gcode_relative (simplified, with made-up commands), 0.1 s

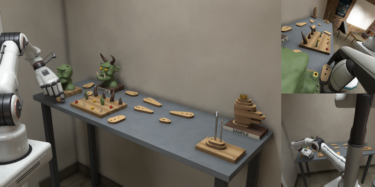R 668 164 882, 19 -15 -97, -59 -80 1, 50, tips 22 16 177, 21 111 178, 9 62 105, -14 57 93, -30 55 84. Base. Camera -757 -810 1513, 89 30 -35, 32 -95 -1

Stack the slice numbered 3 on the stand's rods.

G91 G1 X0.3 Y0.1 Z0.7 A0.0 B0.0 C0.0 S34.5
M100 (thumb) 0.1 1.3 -0.1
M100 (middle) 0.0 0.0 -1.3
